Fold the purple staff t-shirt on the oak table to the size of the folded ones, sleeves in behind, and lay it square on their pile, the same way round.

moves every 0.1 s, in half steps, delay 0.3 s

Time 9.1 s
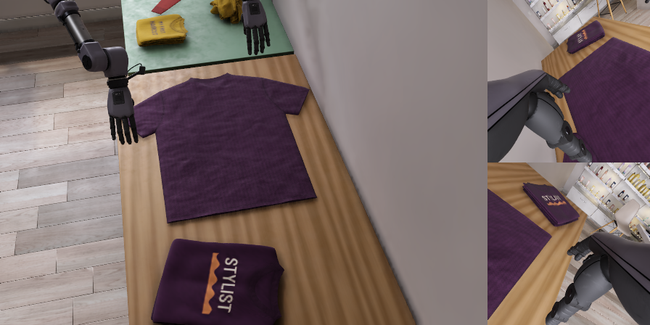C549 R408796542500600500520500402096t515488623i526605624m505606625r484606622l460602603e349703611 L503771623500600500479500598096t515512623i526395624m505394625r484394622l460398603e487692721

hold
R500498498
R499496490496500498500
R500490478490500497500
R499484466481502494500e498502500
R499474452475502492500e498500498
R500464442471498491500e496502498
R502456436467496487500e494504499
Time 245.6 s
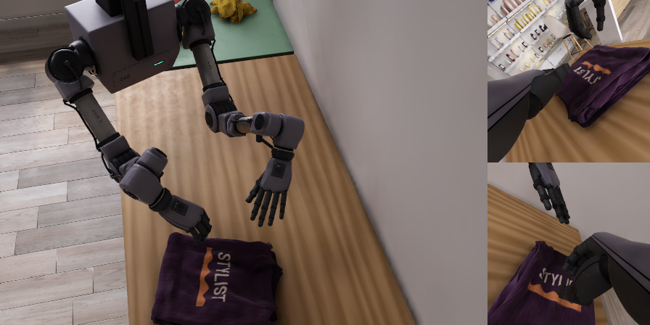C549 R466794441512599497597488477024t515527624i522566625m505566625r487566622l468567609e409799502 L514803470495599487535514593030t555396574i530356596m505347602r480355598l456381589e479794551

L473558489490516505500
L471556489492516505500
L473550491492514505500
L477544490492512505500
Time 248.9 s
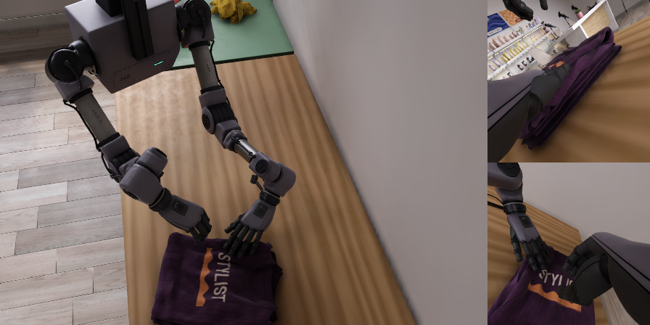C549 R466794441512599497597488477024t515527624i522566625m505566625r487566622l468567609e409799502 L500840464482595475555531578030t555396574i530356596m505347602r480355598l456381589e477802557

L502512500
L500512500
L500512500
L500512500i500499498
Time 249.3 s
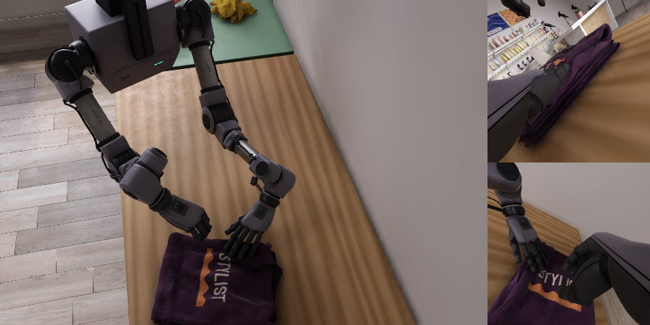C549 R466794441512599497597488477024t515527624i522566625m505566625r488566622l468567609e409799502 L500843464482595475555531578030t555396574i530356596m505346601r480355598l456381589e477802558

L500512500m500500501l499497496
L500512500
L500514500i500499497r500500499l499497495
Li500499497m500501500l500500498
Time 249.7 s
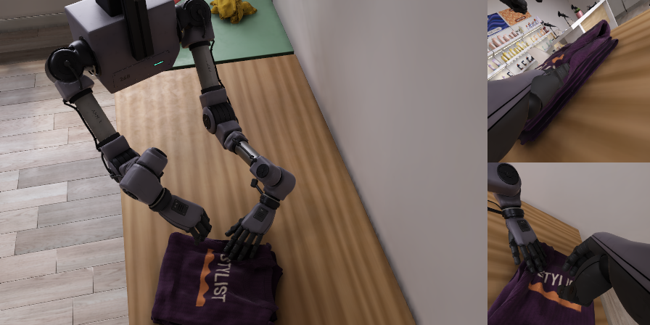C549 R466794441512599497597488477024t515527624i522566625m505566625r488566622l468567609e409799502 L500845464482595474555531578030t555396574i530356597m505345601r480355597l456380588e478802558

L498506502i500499496m500500499r500500499l500499498
Li500498494r500500499l500499497
Li500498494m500499498r500500498l499496493
Li500500498r500500497l499496491
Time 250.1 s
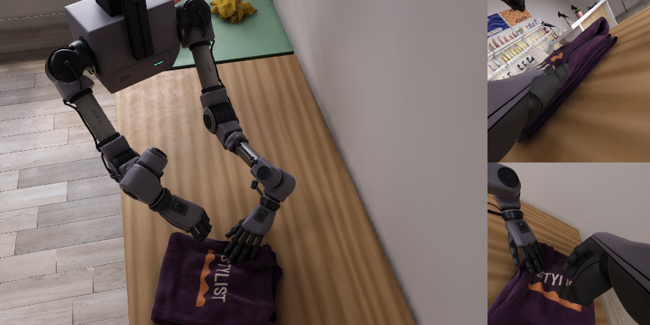C549 R466794441512599497597488477024t515527624i522566625m505566625r487566622l468567609e409799502 L500847464482595474555532577030t555396574i531355595m505347603r480357600l456380588e478802558

Li500501502m500499497r500496492l499497494
Li500502505m500499497r500496492l499497492
L500502500i500502505m500499496r500498497l500499499
Lm500498495r500499500l500502504
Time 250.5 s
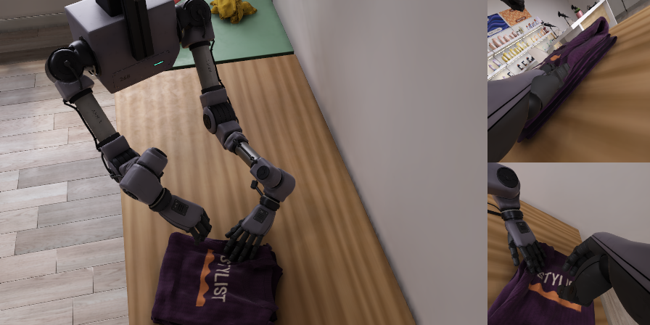C549 R466794441512599497597488477024t515527624i522566625m505566625r487566622l468567609e409799502 L500847464482595474555532578030t555396574i531355591m505348604r480357598l455377582e478802558

Li500502503m500497493r500499501l501503506
Li500502503m500499496r500500502l501503505
Lm500502502r500502503
Li500502503m500503505
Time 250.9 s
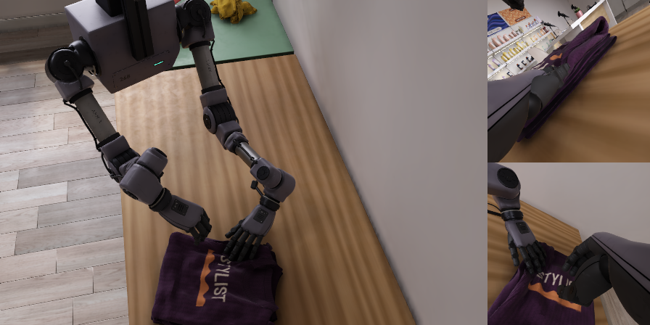C549 R466794441512599497597488477024t515527624i522566625m505566625r488566622l468567609e409799502 L500847464482595474555531578031t555396574i530356595m505345598r480353594l455377583e478802558

Li500502503m500501504
Lm500501503l500501501
Li500501501
Li500500499
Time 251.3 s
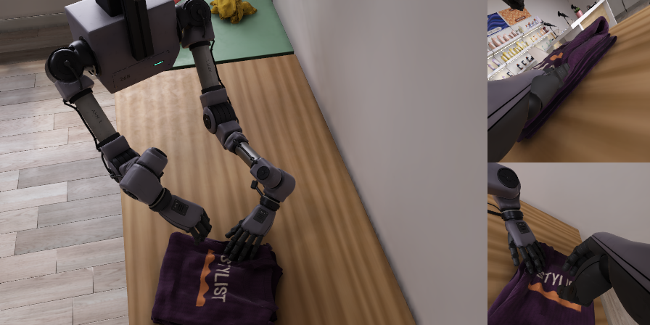C549 R466794441512599497597488477024t515527624i522566625m505566625r488566622l468567609e409799502 L500847464482595474555531578030t555396574i530356597m505346600r480355597l456378585e478802558

Ll500500501
Li500500499
Li500500499m500500501
L500496500i500499497
